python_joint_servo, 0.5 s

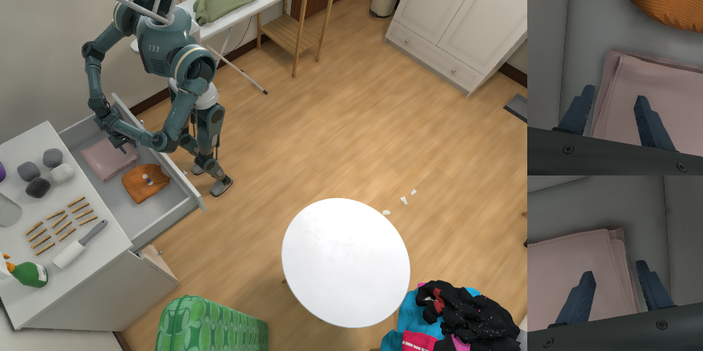R joints 47 34 -77 101 -127 85 156, 396 -124 839, 1 0 -100, -100 4 -1, 49. L joints 56 16 -87 88 -123 83 162, 401 14 836, 1 0 -100, 100 -3 1, 48. Torso joints 488. Base. Camera 509 1066 2134, -34 -33 -88, -73 69 2
right.servo_j([0.826, 0.591, -1.336, 1.757, -2.212, 1.479, 2.728])
right.gripper.move(0.049)
left.servo_j([0.975, 0.273, -1.524, 1.543, -2.152, 1.444, 2.833])
left.gripper.move(0.048)
torso.move(0.488)
base.move(0.000, 0.000, 0.000)

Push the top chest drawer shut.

right.servo_j([0.904, 0.623, -1.284, 1.860, -2.122, 1.591, 2.706])
right.gripper.move(0.046)
left.servo_j([1.075, 0.305, -1.492, 1.647, -2.056, 1.534, 2.819])
left.gripper.move(0.042)
